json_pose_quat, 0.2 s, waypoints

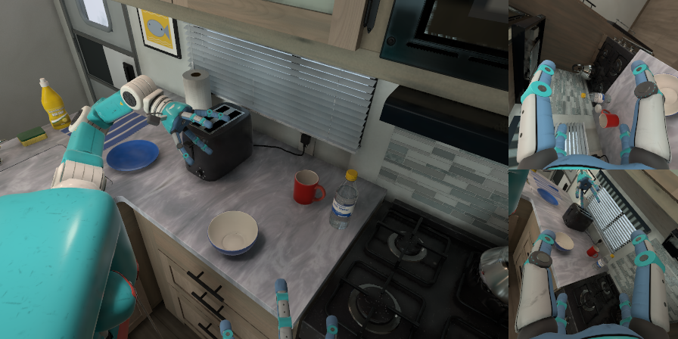R 410 -124 367, 7 97 -22, 100 -7 1, 126, tips 0 -73 123, 72 0 123, 0 72 123, -72 0 123. L 317 348 354, 77 -53 -34, -63 -70 -34, 126, tips 0 73 123, 73 0 123, 0 -73 123, -73 0 123. Camera 347 -320 819, 9 76 -65, 99 -11 1
{"right": {"position": [0.410, -0.124, 0.367], "rotation": [0.423, -0.571, -0.535, -0.458], "gripper": 0.126, "thumb": [0.000, -0.073, 0.123], "index": [0.072, 0.000, 0.123], "middle": [0.000, 0.072, 0.123], "ring": [-0.072, 0.000, 0.123]}, "left": {"position": [0.317, 0.348, 0.354], "rotation": [0.065, 0.724, -0.385, 0.569], "gripper": 0.126, "thumb": [0.000, 0.073, 0.123], "index": [0.073, 0.000, 0.123], "middle": [0.000, -0.073, 0.123], "ring": [-0.073, 0.000, 0.123]}}

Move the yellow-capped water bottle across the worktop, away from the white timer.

{"right": {"position": [0.411, -0.124, 0.367]}, "left": {"position": [0.357, 0.353, 0.336], "rotation": [0.131, 0.714, -0.348, 0.593]}}
